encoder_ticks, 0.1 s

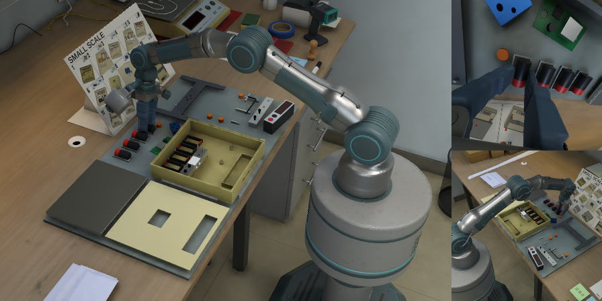R joints 1 61 55 13 65 -8, 761 39 34, 0 21 -98, -2 98 21, 23. Torso joints 69. Base. Camera -149 1273 1259, 33 -67 -66, -89 -45 1
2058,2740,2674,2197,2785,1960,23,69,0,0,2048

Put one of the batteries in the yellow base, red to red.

2058,2732,2678,2197,2790,1962,0,69,0,0,2048
